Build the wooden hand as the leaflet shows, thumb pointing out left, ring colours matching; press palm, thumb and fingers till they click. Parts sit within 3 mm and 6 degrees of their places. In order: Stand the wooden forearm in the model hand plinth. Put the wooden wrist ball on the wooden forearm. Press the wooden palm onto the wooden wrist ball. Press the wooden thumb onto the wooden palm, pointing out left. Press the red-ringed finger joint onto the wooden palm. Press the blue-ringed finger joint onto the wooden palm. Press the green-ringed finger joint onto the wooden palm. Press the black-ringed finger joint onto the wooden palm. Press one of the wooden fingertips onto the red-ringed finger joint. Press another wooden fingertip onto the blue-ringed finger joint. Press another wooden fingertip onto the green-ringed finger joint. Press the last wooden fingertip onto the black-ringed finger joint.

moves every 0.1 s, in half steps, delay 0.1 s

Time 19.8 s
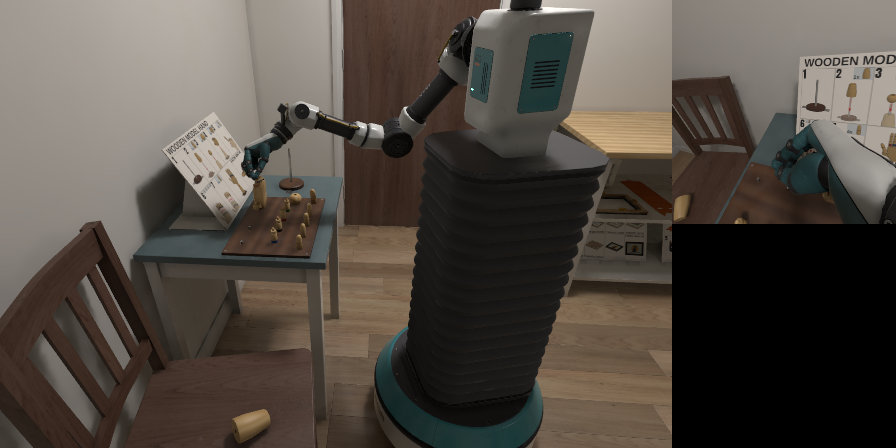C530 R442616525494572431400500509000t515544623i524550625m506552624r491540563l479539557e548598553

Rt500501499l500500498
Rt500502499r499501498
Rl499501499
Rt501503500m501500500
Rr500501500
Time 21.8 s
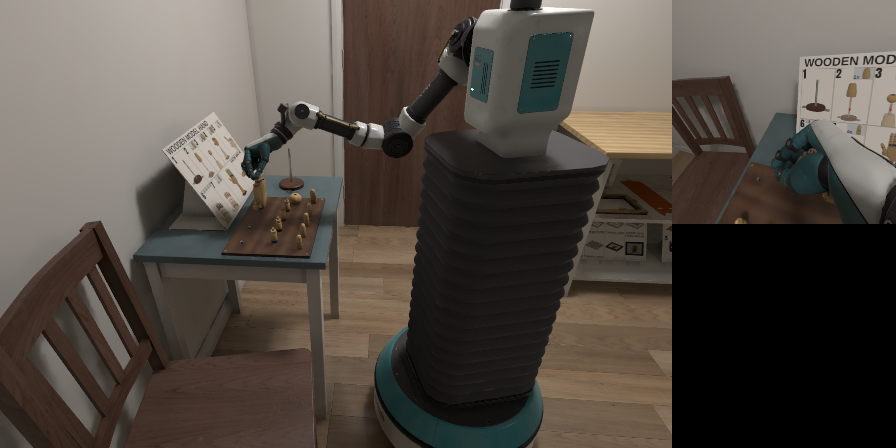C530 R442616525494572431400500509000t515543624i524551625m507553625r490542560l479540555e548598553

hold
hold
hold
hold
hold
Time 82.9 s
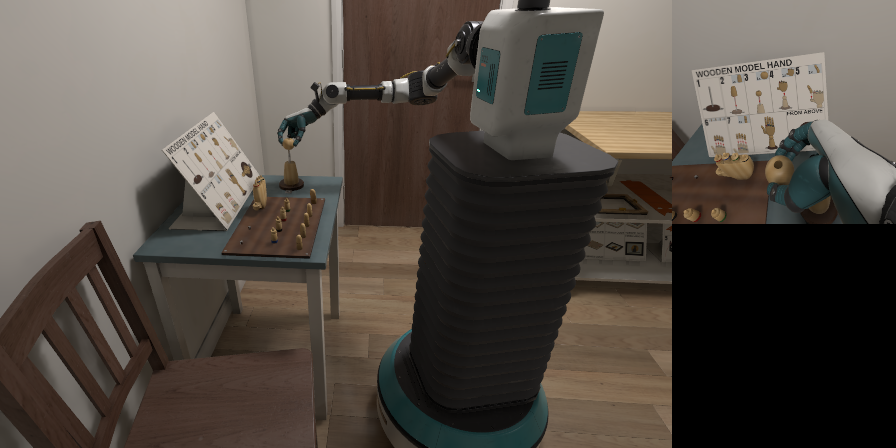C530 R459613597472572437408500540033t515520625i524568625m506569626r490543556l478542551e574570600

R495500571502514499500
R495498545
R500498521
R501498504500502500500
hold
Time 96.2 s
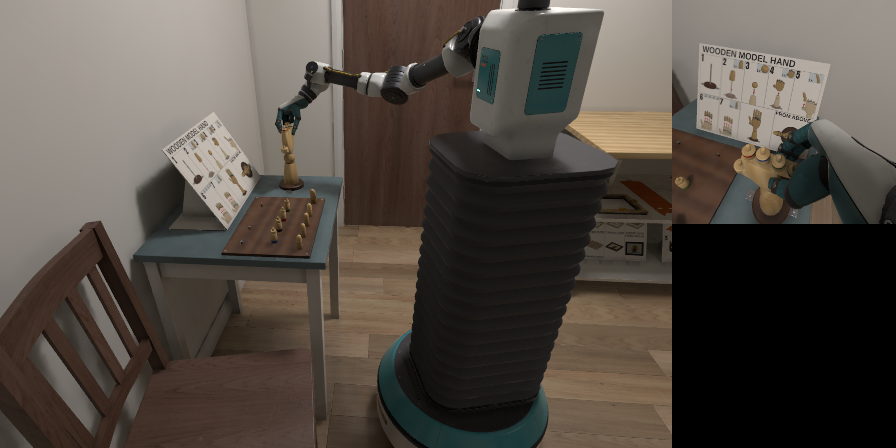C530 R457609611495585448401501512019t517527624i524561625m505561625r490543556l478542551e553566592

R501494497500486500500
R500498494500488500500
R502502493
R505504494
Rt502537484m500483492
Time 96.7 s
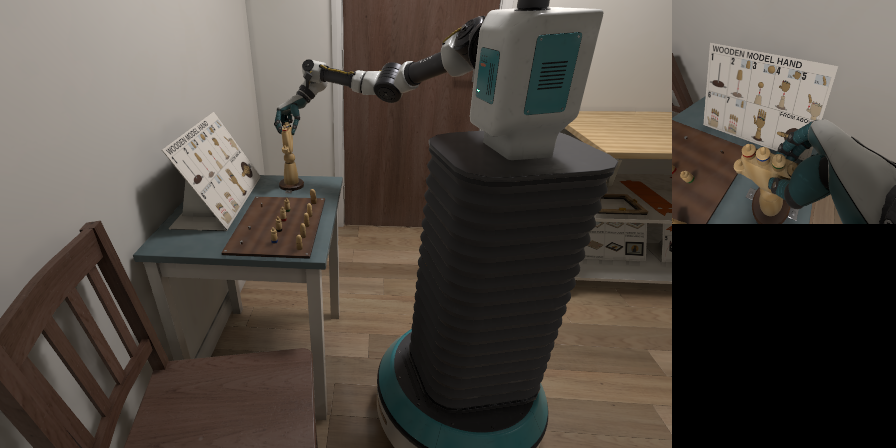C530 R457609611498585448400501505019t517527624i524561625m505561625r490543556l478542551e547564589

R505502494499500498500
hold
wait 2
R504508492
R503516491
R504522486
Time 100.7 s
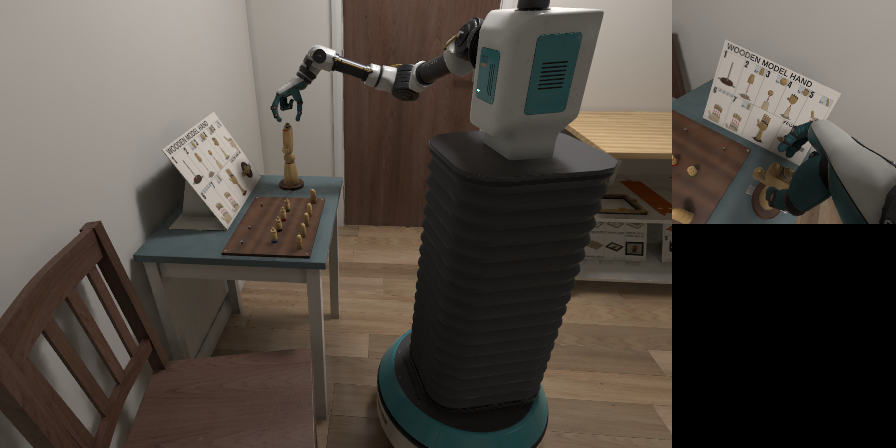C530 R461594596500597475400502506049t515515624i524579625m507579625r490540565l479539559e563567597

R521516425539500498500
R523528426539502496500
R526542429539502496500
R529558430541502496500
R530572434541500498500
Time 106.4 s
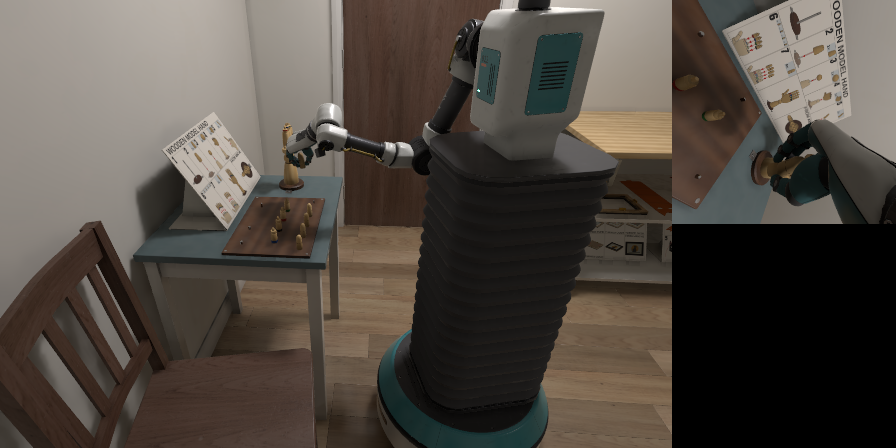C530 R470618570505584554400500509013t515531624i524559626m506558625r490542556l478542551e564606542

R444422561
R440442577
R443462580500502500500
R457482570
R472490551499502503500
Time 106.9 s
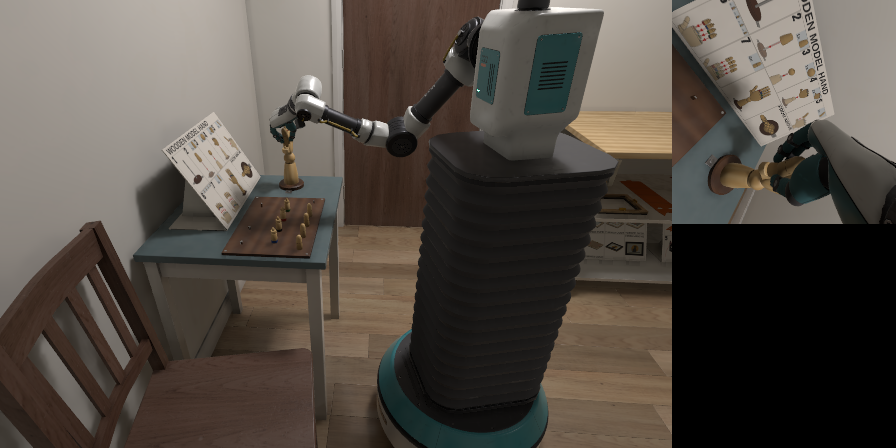C530 R456606587507585553401501511013t515531624i524559626m506558625r490542556l478542551e549595554

R487496525
hold
Rt501516495i499491497r500501500
hold
hold
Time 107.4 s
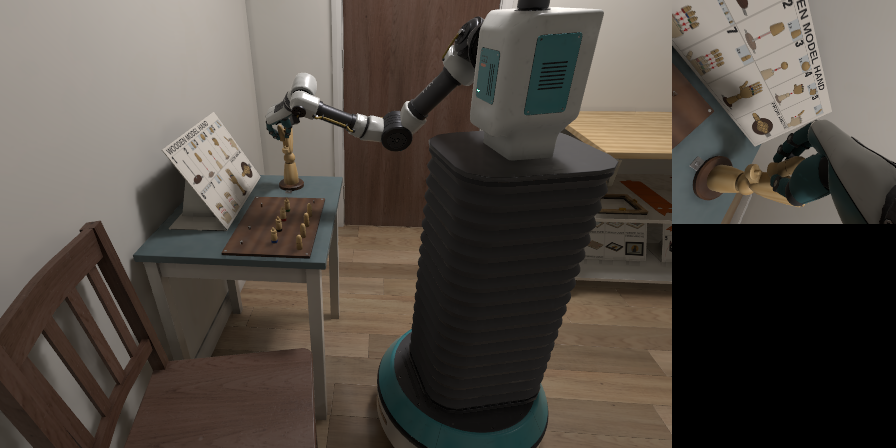C530 R454606590506585552401500511013t515531624i524559625m506558625r490543556l478542551e548594556

hold
R508498504498502507500
R513502507495504510500
R513514507495504510500
R507522502496502508500
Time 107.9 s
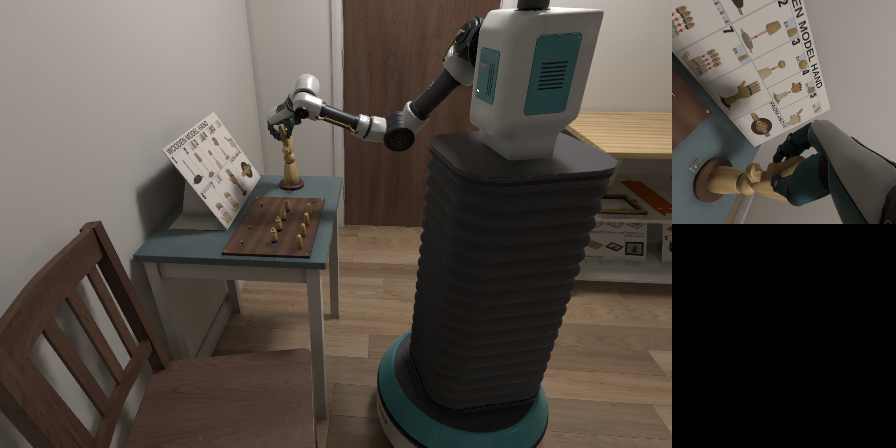C530 R456608591503586550401496513013t515531624i525558625m506558625r490543556l478542551e552595559

R504526499
R504520499
R502516499
R502512499
hold
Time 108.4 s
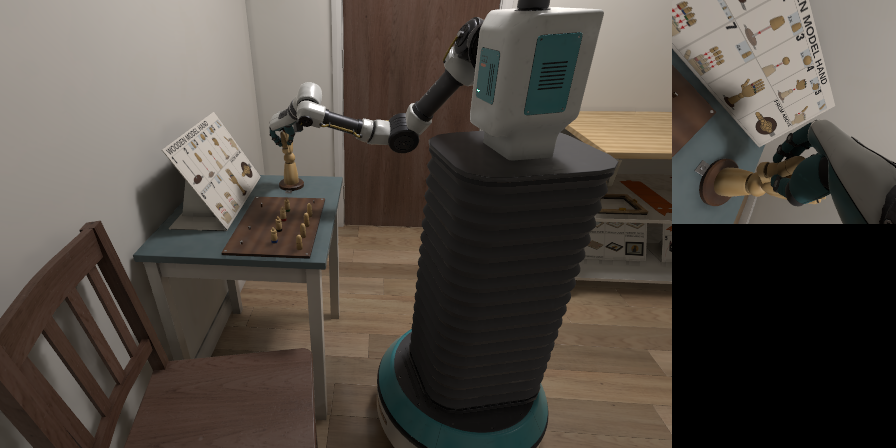C530 R456613592502587550401494513013t515531624i525558625m506558625r490543556l478542551e554596559

hold
hold
Rt502519494i497489496m500492497
R502498499498498501500t504529489i496485494m500488495
R502500499t504530487i496484493m500487494
R503502501t504531487m499486493
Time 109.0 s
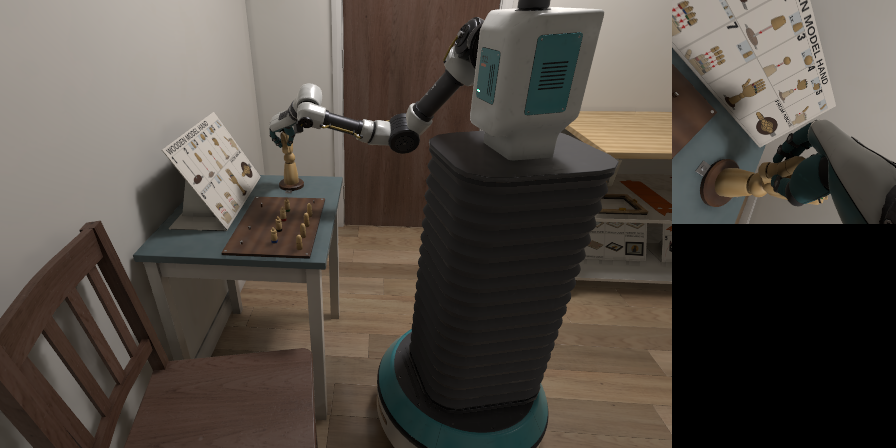C530 R456613591501587549401494513012t514531624i523558625m506558625r490543556l478542551e554596559

R503510501
R503516503
R504520505
R502524506
R502524506
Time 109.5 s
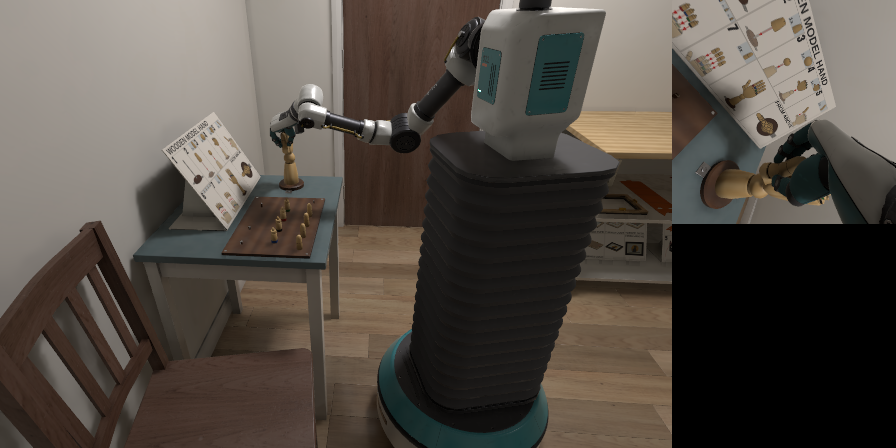C530 R456614591500587549401493512012t513531624i523558625m505558625r490543556l478542551e555597559

hold
R503512503
R503504501
R503498501
R502494499
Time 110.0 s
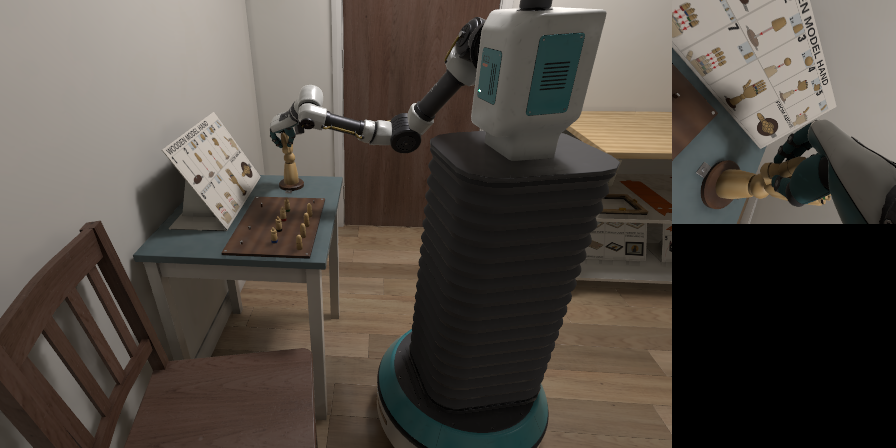C530 R456614591500587549401493512012t514531624i523557625m505557624r490543556l478542551e555597559

R504494499
hold
R504494499502500499500
hold
hold
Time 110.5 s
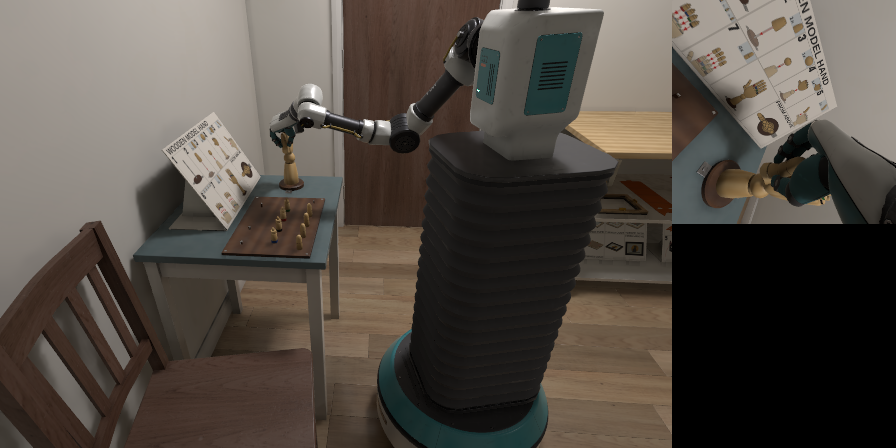C530 R456614591501587549401494512012t514531624i523557625m505557624r490543556l478542551e555597559

Rt502516495i499492497m501493497
R503496501t499500500i500499500m500499500
Rt500498500i500502500m500502500
Rt500496500i499504500m499504500
Rt500491500i500511500m500511500r500499502l500499501
Rt500483499i500521499m500521500r500500504l500500503
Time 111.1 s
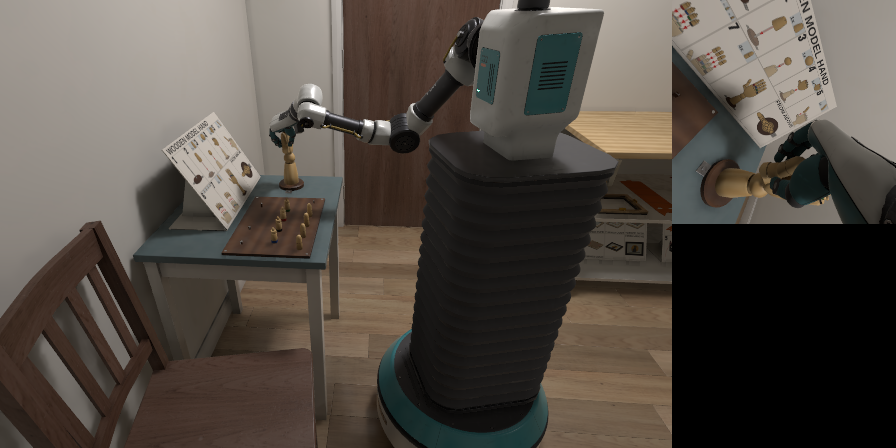C530 R456614592501587549401494512022t514526625i523563625m505562625r490543556l478542551e555597559

Rt500488500i501518500m501516501r500499504l500499503
Rt501494500i500510500r500498506l501498506
Ri500501500m501502500r500498505
Rr500499504l500500503
Rr500500502l500500502
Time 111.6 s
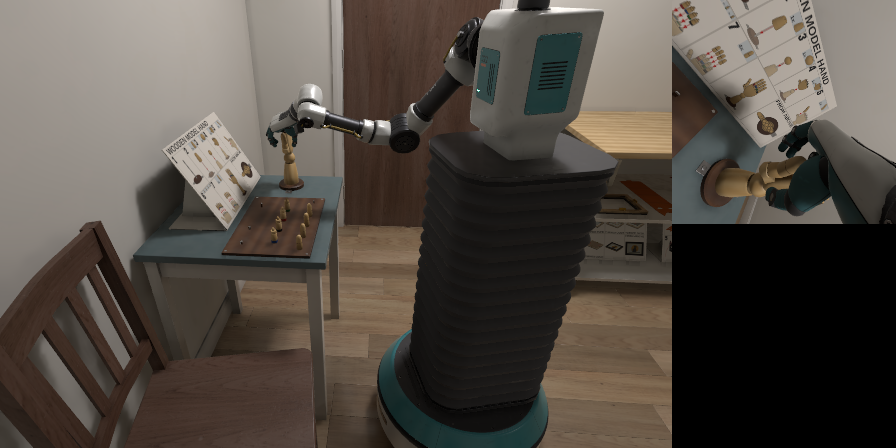C530 R456614592501587549401494512049t515515624i523579625m506578625r490541564l478540558e555597559

Rr500500502
R503482497
R503456497
R501426497l501500501
R501406497
R502408479491498499500
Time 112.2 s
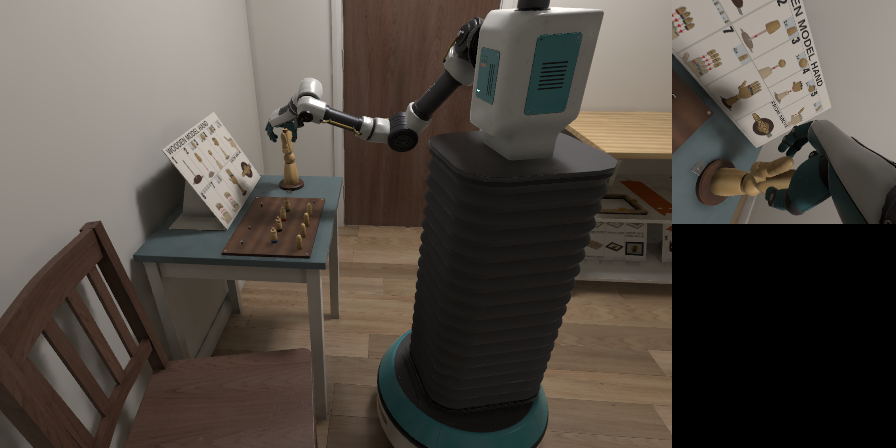C530 R456605591501587549401494512049t515515625i523579625m506578625r490540566l479539559e552594561

R505428450480494498500
R506458425469488495500
R508478410465486494500
R506488406463486495500
R506496406463486495500
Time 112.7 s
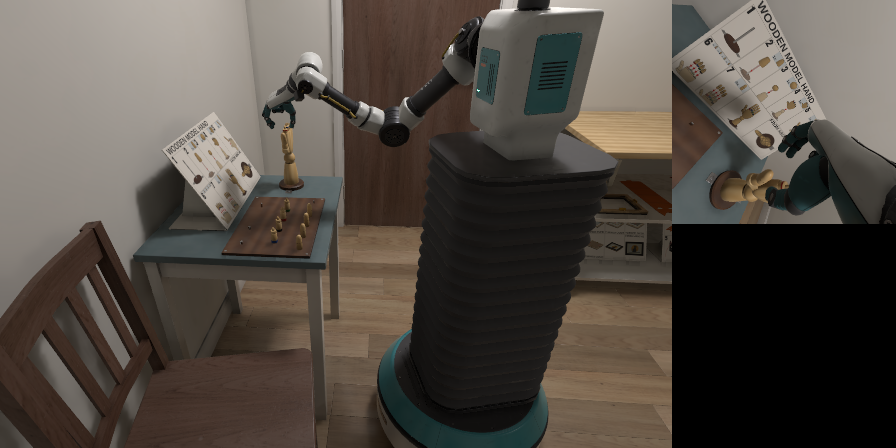C530 R457594577501595532400499506049t515515625i523579625m506578625r490541566l479539560e546591558

R506504410461486495500
R506510417461486495500
R504522425460486493500
R504532432462486493500
R502544439463486495500
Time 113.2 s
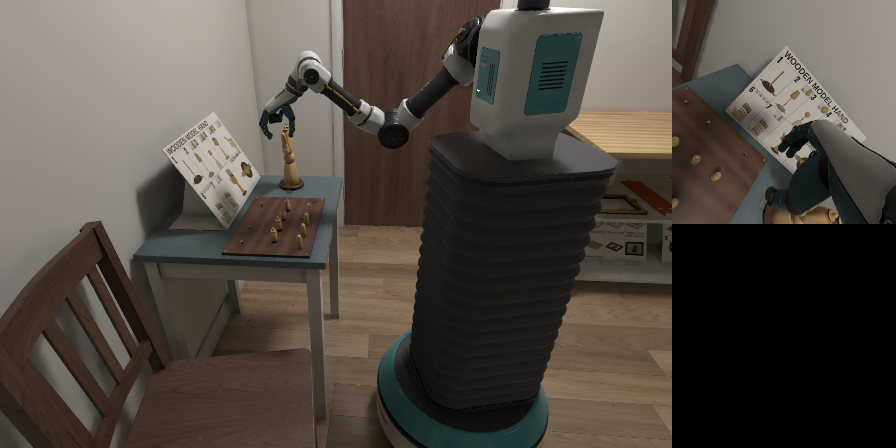C530 R458597556503600501400503494049t515515625i523579625m506578625r490541566l479539560e546592557

R502556447461486495500
R503570457461486495500
R502582466461486495500
R502594472461486495500
R499602477461488495500
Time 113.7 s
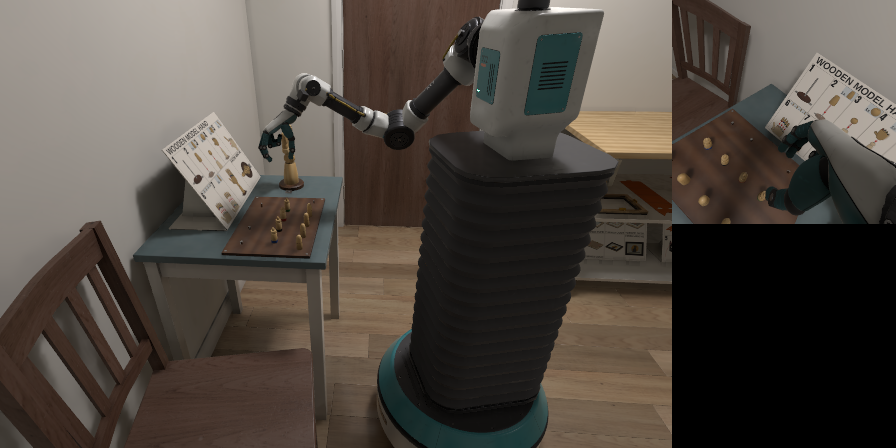C530 R458613544510595471402504481049t515515625i523579625m506578625r490541566l479539560e552594561

R500606481463488495500
R498606482463488497500
R501596483468488497500
R500578485472490498500
R501550489483494499500
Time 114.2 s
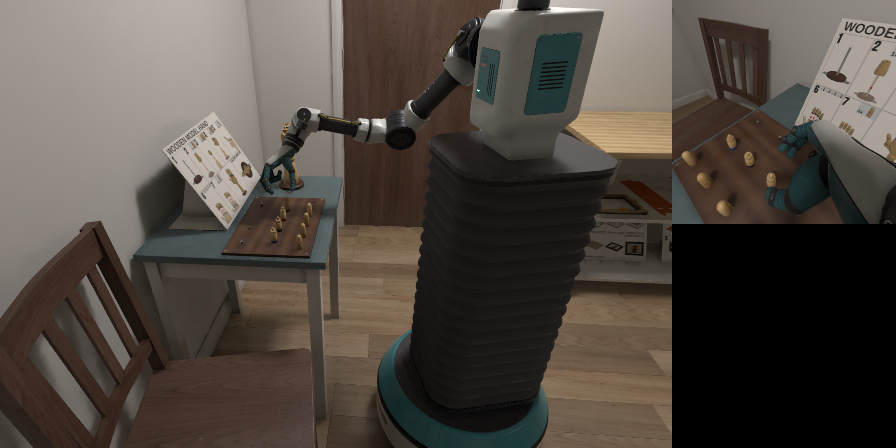C530 R458637538518582446405501469049t515515625i523579625m506578625r490541566l479539560e550593560

R501522496492498500500
hold
hold
hold
hold
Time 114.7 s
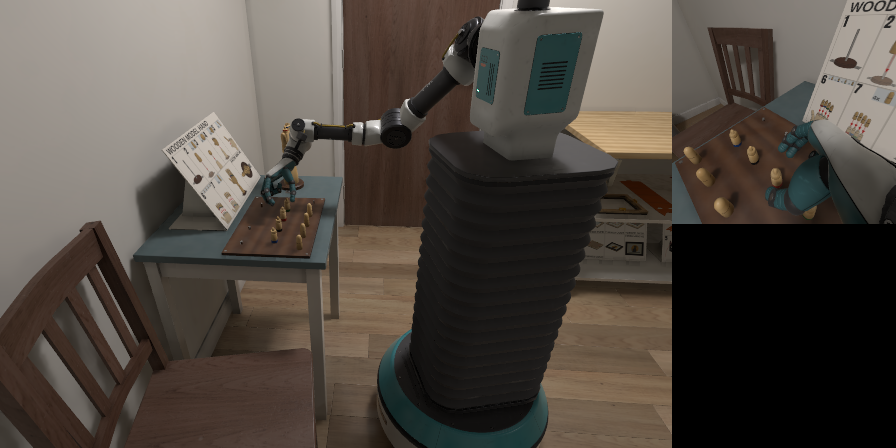C530 R458642537520579442405500468049t515515625i523579625m506578625r490541566l479539560e548593559

hold
R501520491t500505500i501496500m500495500
R500544487
R501558483t500505500i500496500
R500552487500500500500t500505500i500496500m500495500
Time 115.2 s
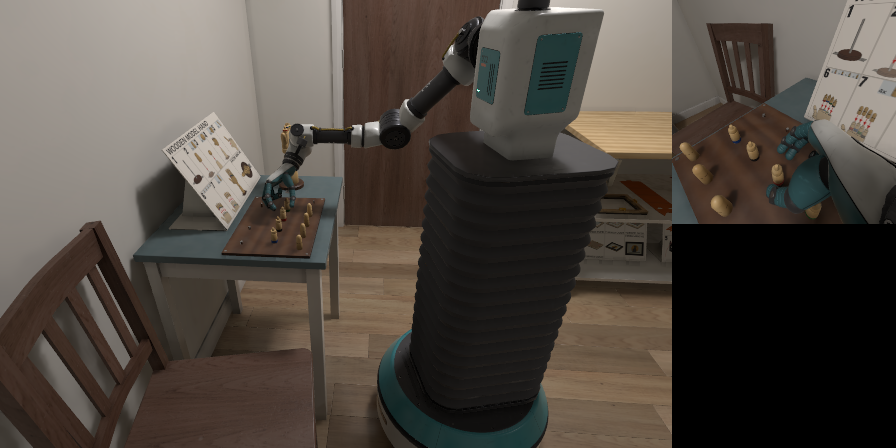C530 R458649536520579442405500468040t515519625i524575625m506574625r490541566l479539560e546592556

R501532491i500496500
Rt500504500i500496500m500496500
R501498497t500504500i500496500m500495500
Rt499505499i500496500
Rt499505500i500496500m500495500
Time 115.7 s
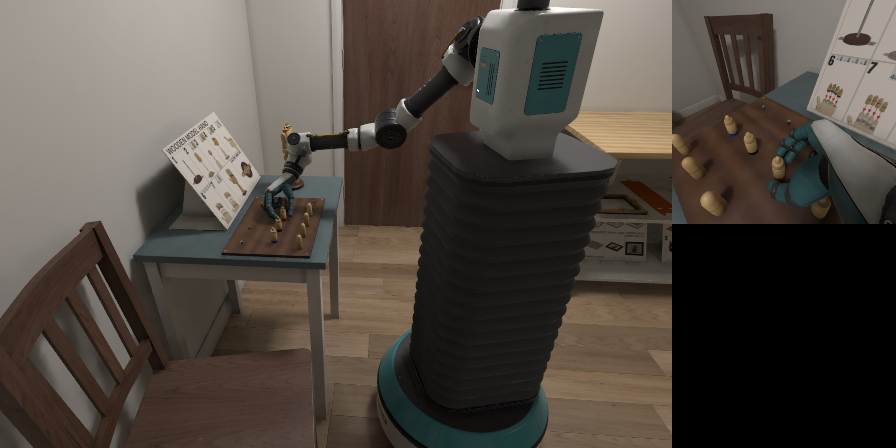C530 R457654535520579442405500468028t515525624i524569625m506567625r490541566l479539560e544591554

Rt500504500i500496500m500495500
Rt500503500i500496500
Rt500504500i500496500m500495500
Rt500504500i500496500m500495500
Rt500504500i500496500
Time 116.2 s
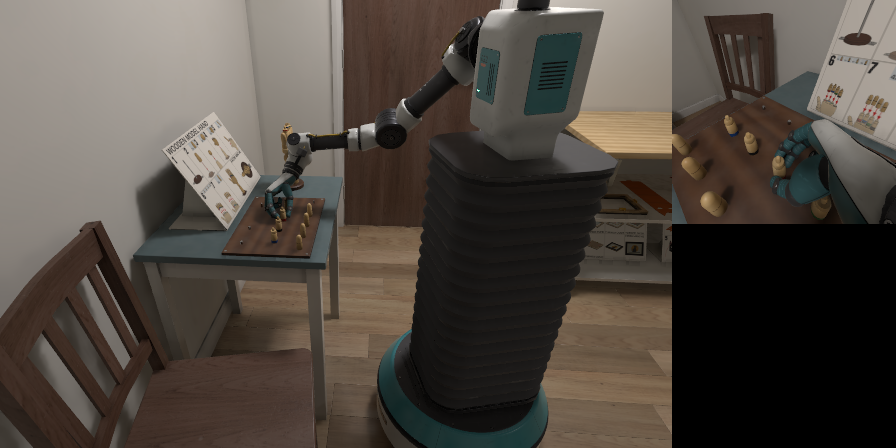C530 R457654535520579442405500468017t515530625i524563625m506560625r490541566l479539560e544591554

Rt500499500i500496500
Ri500496501m501500500
Ri500496500
Ri500495500m500501500
Rt500503500m500499500
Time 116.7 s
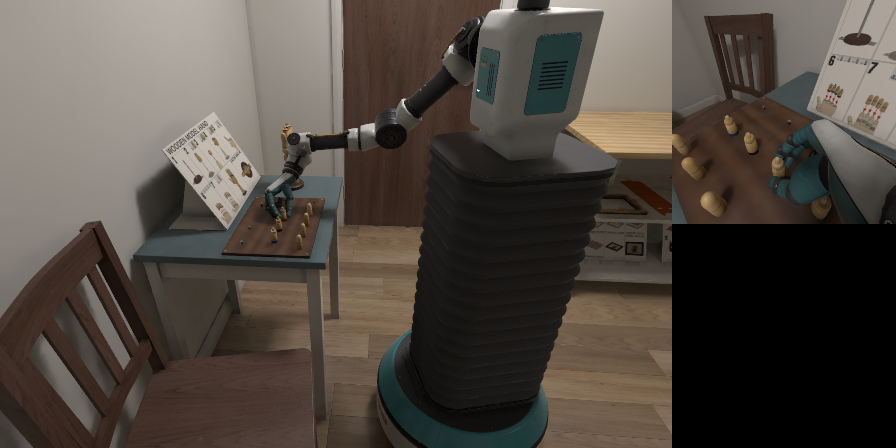C530 R457654535520579442405500468016t515528625i524558626m507560626r490541566l479539560e544591554

Rt501509498i499497499m499496499r500500499l500500499
R504496499t501512497i499496498m500495498r500500497l500500497
hold
Rt501511497i499494498m500495498r500500497
R502482499t501511497i498494498r500500497l501501498
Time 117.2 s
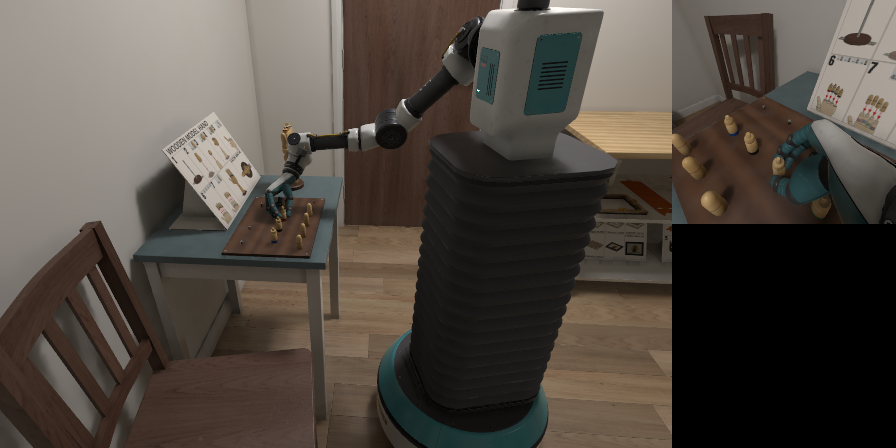C530 R457654535520579442405500468012t515531624i524557626m506559625r490540563l479539557e544591554

R502456499l501501498
R502426499r500500497l501501498
R504404499502504499500r500500497l500500498
R504390501502508499500t501512497i499493498l500500498
R503382501502514499500t501514496m500494497r500501497l500500498
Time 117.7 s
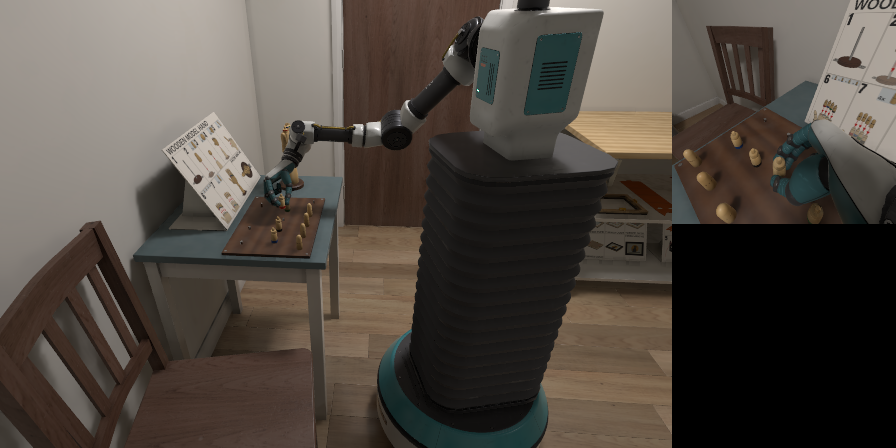C530 R458637535519579442405500470012t515531624i524557626m506558625r490540559l479540554e550594559

R501378504502516499500t501515495i499492497m499493497l500501498
R503376503500518500500t502516495
R504376505500520500500i498491497r500501499l500501499
R502376508502520499500l500501499
R502380520502520499500
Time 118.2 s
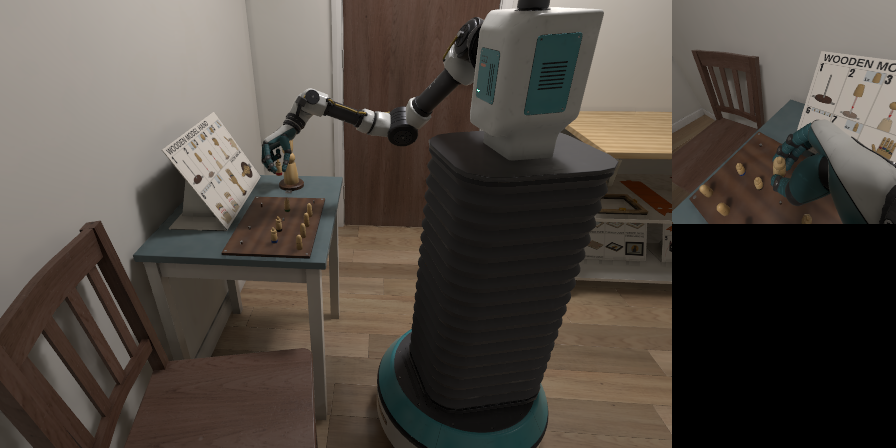C530 R457609537510580441401501485011t515531624i524557626m505558625r490542557l478542552e555592568

R501386537503522501500r499501499
R500404561502522499500
R500424580502522499500
R498450595502520499500t501510497i498493497m501496498
R498470603503518501500
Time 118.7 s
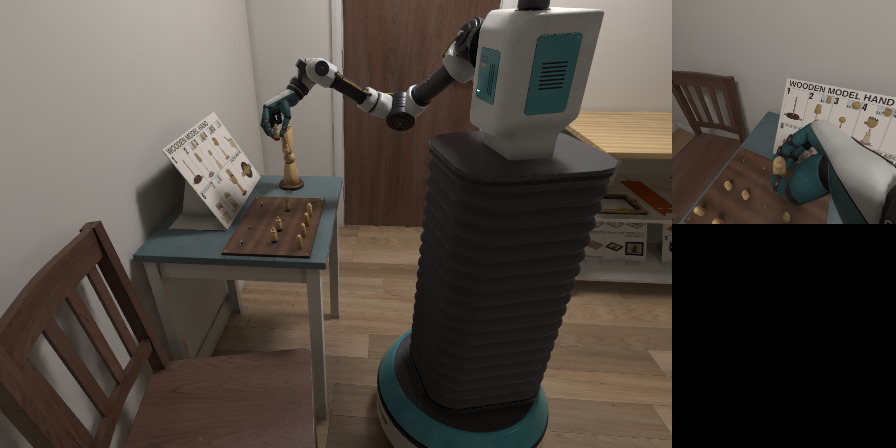C530 R456589552499581442400501503011t515531624i524557626m506558625r490543556l478542551e556582582

R498486607503516501500
R498492607502516499500t501512497i499494498
R498496609502516499500
R498496607503516501500
R498496609504516501500
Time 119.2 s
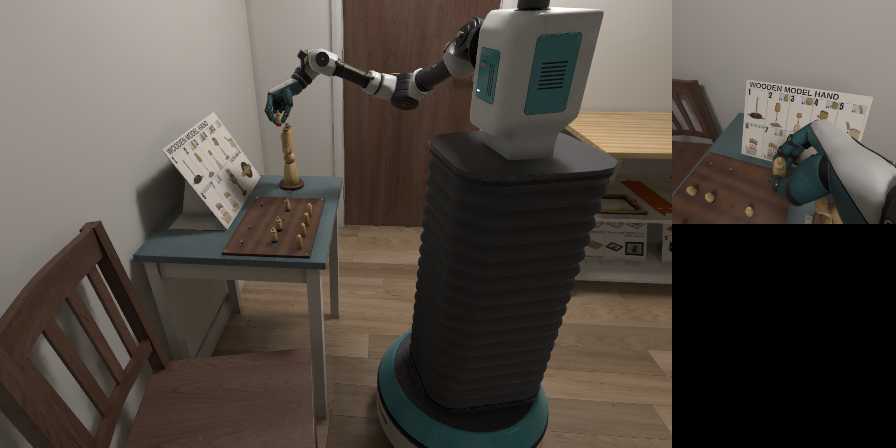C530 R455588578492582444401501516012t515531624i524557626m507558625r490543556l478542551e561570595

R498496607504516501500
R497496599502514499500
R498496582502512499500
R500496554
R501496525503504501500t501511497
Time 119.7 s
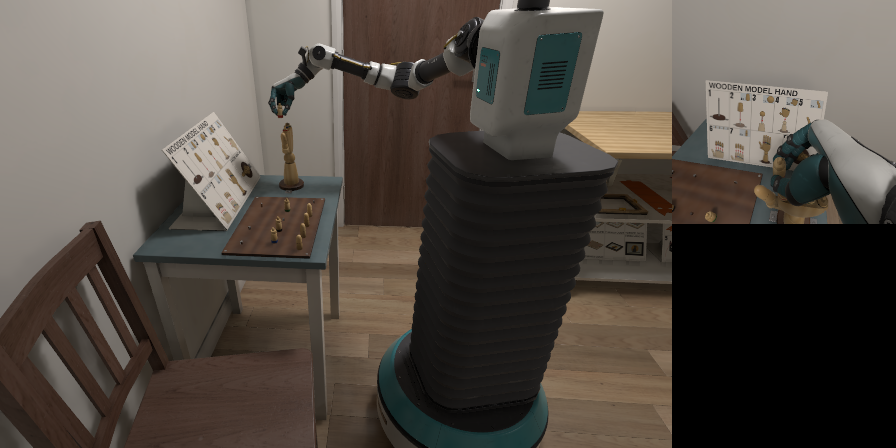C530 R454588600486583446403501526012t515531624i524557626m507558625r490543556l478542551e561564598

hold
R503496497
hold
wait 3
R503496495
hold
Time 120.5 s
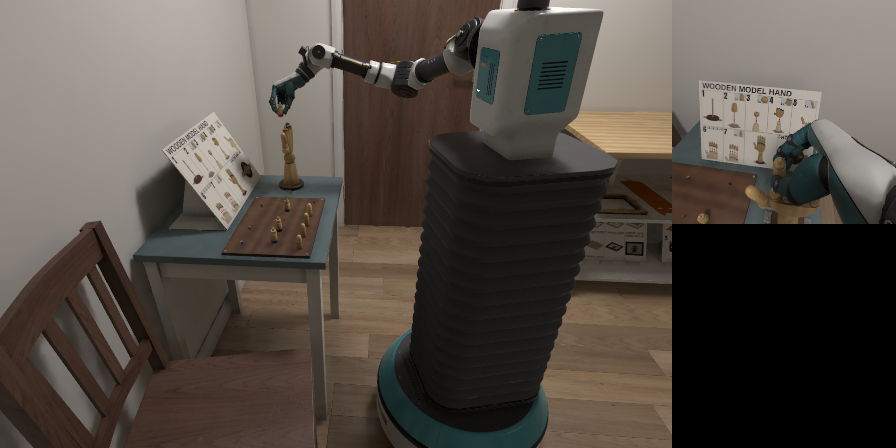C530 R454588601485584447404500527012t515531624i524557626m507558625r490543556l478542551e561563598

hold
hold
R515510493503500501500
R524524488504500501500
R524534488504500501500
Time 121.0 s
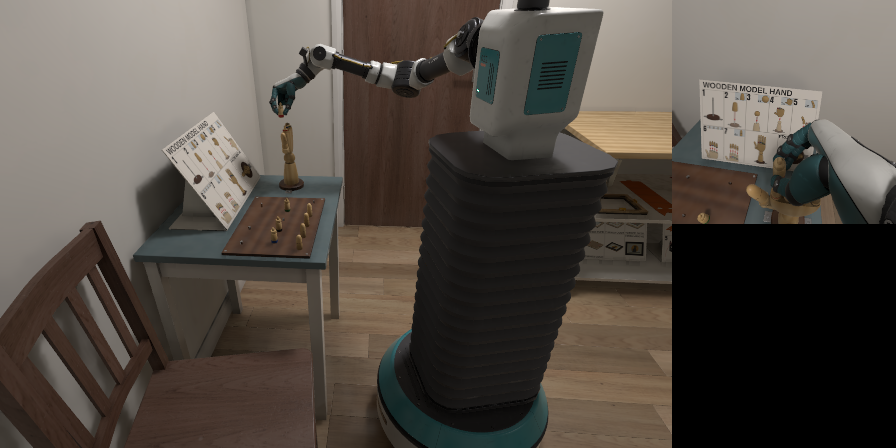C530 R455590600485584448404499526012t515531624i524557626m507558625r490543556l478542551e565563600

R513532494
R505528496
R501522497
R501514496
R501508496
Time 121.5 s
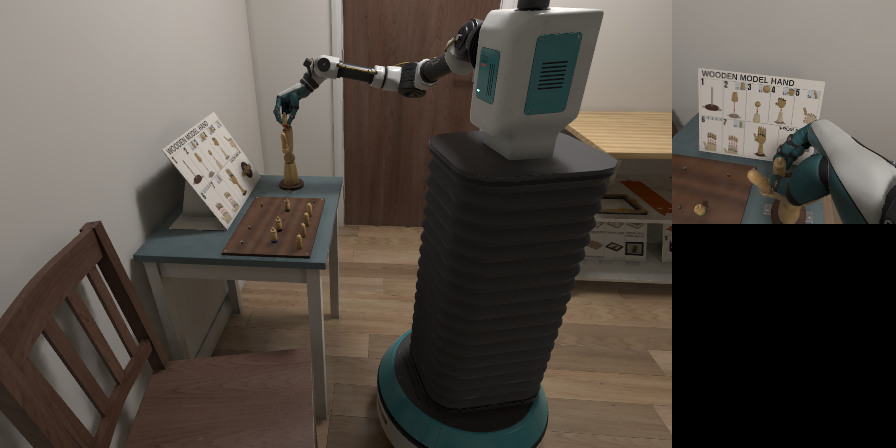C530 R457597599485585449404499526012t515531624i524557626m507558625r490543556l478542551e567565600

R503506495t502513496i498493497
Rt502515496i498492497m499495498
Rt502516495i498491497m499494498
hold
hold
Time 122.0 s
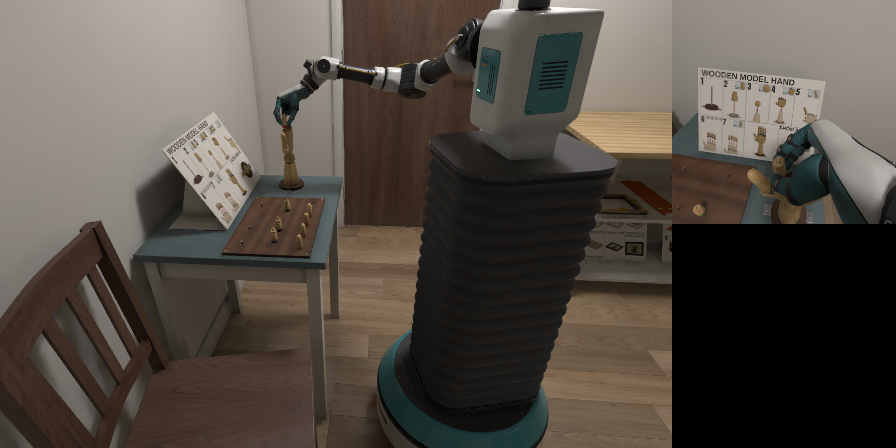C530 R457597599484585449404498527011t515532624i524558626m506558625r490543556l478542551e567565600

R501504497498500501500t503523492i497487495m500490496
R502508499496500499500t504529488i497483493m500487494
R501512497
R502516493t503530488m499487494
R501520491
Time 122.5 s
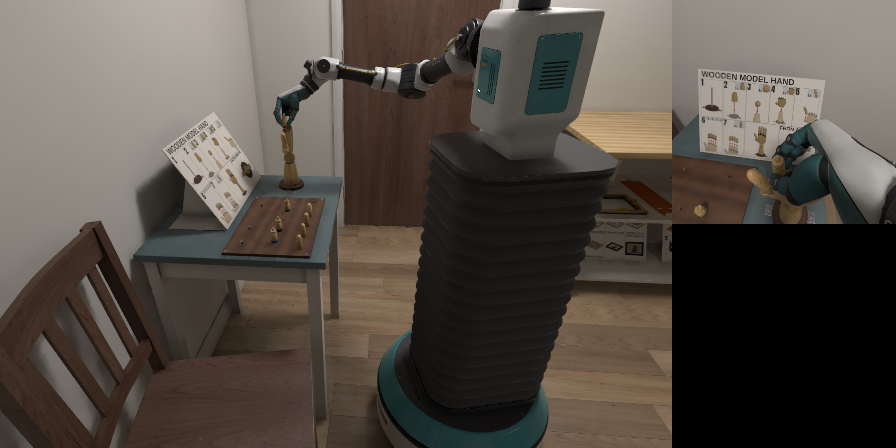C530 R457598599484584447404498527010t516532624i526557626m508558625r490543556l478542551e566565600

R501522491
hold
hold
R502506493
R501496496
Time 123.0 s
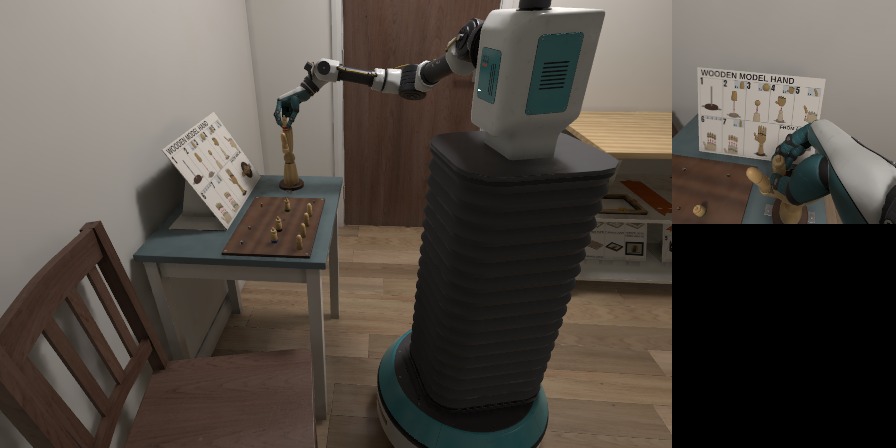C530 R457599599484584448404498527010t516532624i526557626m507558625r490543556l478542551e567566599

R501492497
R501490497
R501490497
hold
Ri494483492
hold
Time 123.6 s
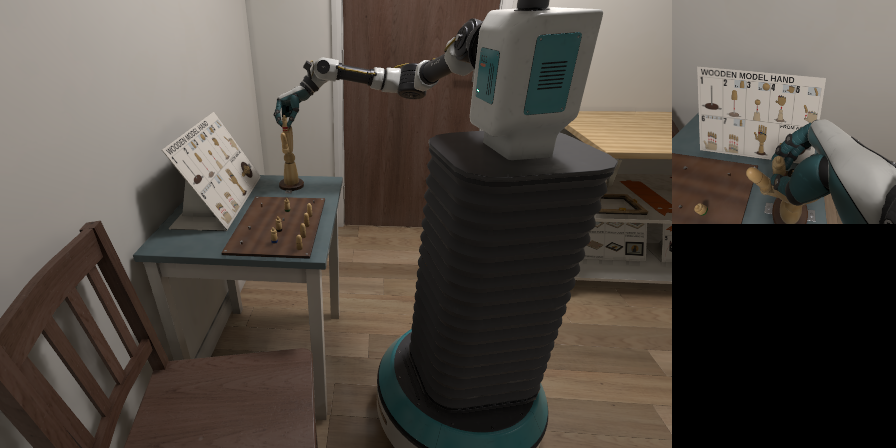C530 R457598599485584447404500527010t515532624i526556625m507558625r490543556l478542551e567565600

hold
Rt503516495i499491497m499493497
Rt501500500i502499500m501500500
Rt501498500i502502500m500502500
Rt500496500i501504500m501504500
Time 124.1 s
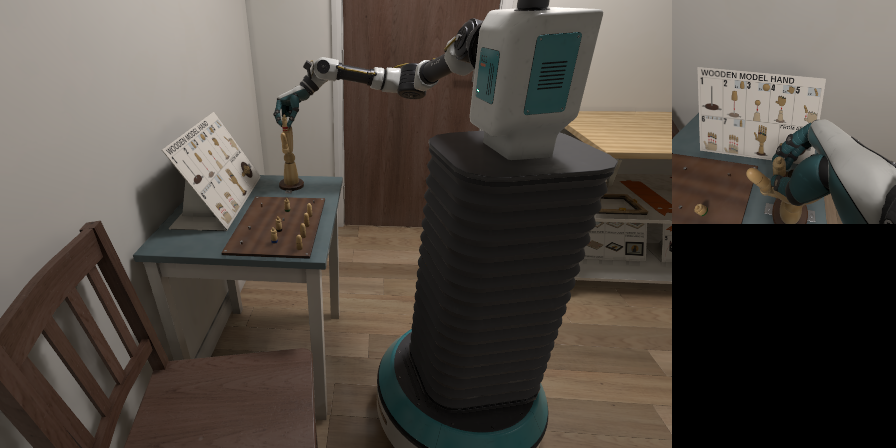C530 R457598600485584447404499527014t514530625i526558626m507559625r490543556l478542551e567565600

Rt501491499i501513499m500511499r500499502l500499501
Rt501481499i500521499m500521499r501497503l501498505
R504498499t501487500i499517500m499516500r500498506l500499503
Rt500493500i498510500r500499504l501498505
Rr500500503l500499504
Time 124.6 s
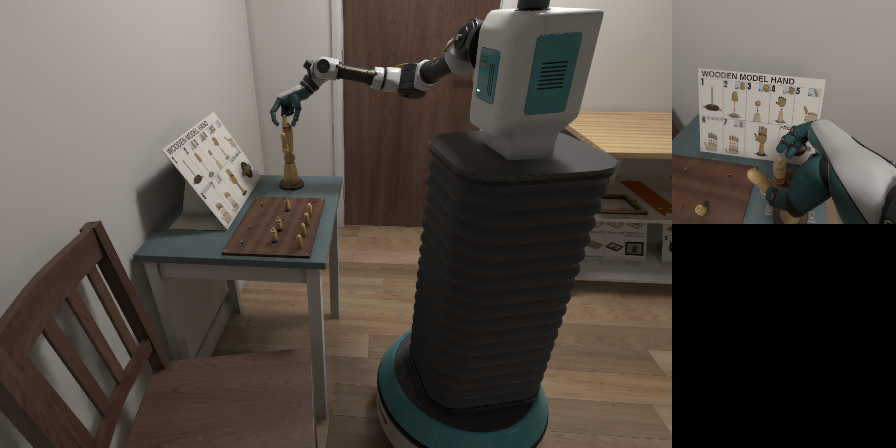C530 R457598599485584447404499527049t515514624i525578625m506579625r490540561l478540555e567565600

Rr500500502
Ri499500500r500500502
Rr500500502l501500502
R501482497r500500502
R501456497r500500502
R503434482500498500500
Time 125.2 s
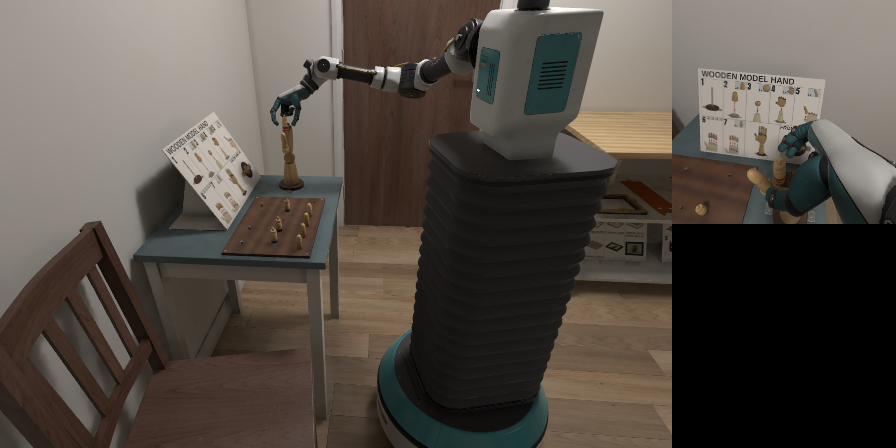C530 R457595599485584447404499527049t515514624i524579625m506579625r490540565l479539560e567564601

R503428455498492501500r500500501
R505446423496486501500
R503470396496482499500
R504490384496480499500
R501496376494478500500
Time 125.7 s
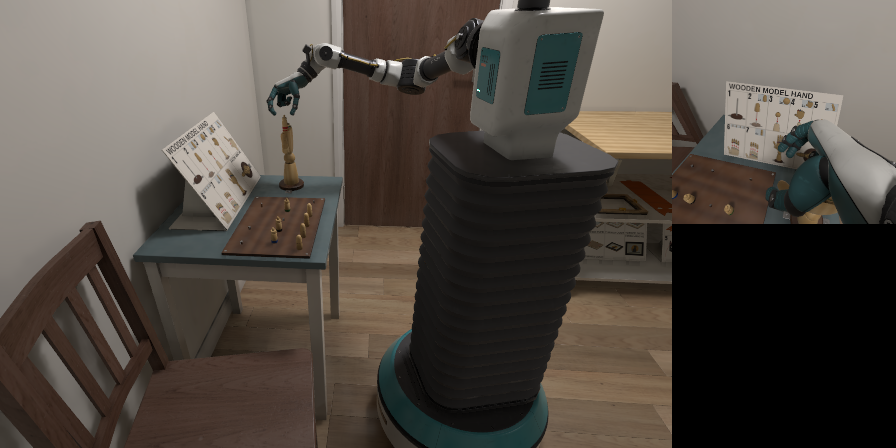C530 R457585582491582444401500516049t515514624i523579625m506579625r490540566l479539560e565564600

R503500380494478500500
R502508378494478500500
R499520381496478499500
R497534384496478499500
R496548392496478499500
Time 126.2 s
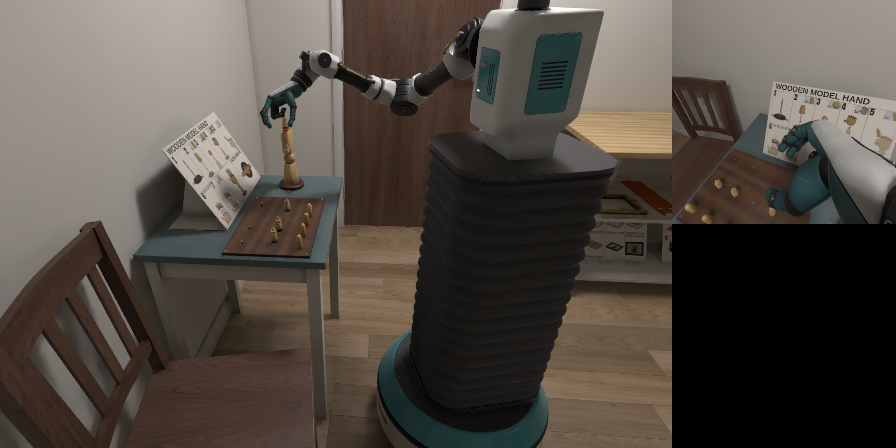C530 R458589554502580440400501498049t515514624i523579625m506579625r490540566l479539560e557579585

R496564401494480500500
R494576412496482499500
R494588420496482499500
R491592425496484499500
R493598429496484501500
